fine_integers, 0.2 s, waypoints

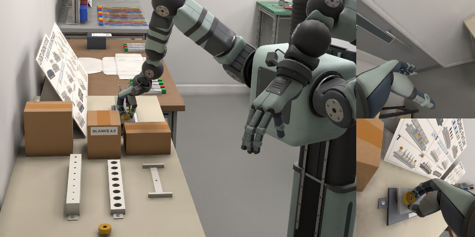R 291 -543 63, -2 0 -100, 39 -92 0, 14, tips 8 26 103, 19 56 105, 5 48 103, -8 36 47. L 469 380 331, 0 0 -100, -97 -23 0, 81, tips 13 10 103, 18 -89 104, 3 -89 105, -11 -90 102. Base. Camera 1134 1160 718, -49 -80 -33, -86 51 4
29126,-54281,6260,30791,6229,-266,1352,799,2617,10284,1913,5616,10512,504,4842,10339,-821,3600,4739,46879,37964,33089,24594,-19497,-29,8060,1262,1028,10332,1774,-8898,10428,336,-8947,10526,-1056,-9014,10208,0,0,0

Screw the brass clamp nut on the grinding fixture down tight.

29847,-53840,6310,31024,5354,-154,0,2331,5241,9041,1697,3824,9817,436,4077,9881,-819,3578,4753,46961,38048,33028,24581,-19490,-22,8060,1261,1028,10332,1774,-8898,10428,336,-8947,10526,-1056,-9014,10208,8,1,1
